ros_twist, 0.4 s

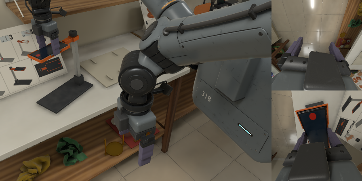R 388 -671 275, -1 -1 -100, 50 -87 0, 71. L 315 -58 304, 0 0 -100, 0 -100 0, 94. Base. Camera 511 275 771, -39 -68 -62, -88 47 5

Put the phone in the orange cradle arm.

right_twist: {linear: {x: 0.000, y: 0.000, z: 0.000}, angular: {x: 0.01, y: 0.01, z: 0.01}}
right_gripper: {position: 0.086}
left_twist: {linear: {x: 0.000, y: 0.000, z: 0.000}, angular: {x: 0.00, y: 0.00, z: 0.00}}
left_gripper: {position: 0.094}
cmd_vel: {linear: {x: 0.000, y: 0.000}, angular: {z: 0.000}}
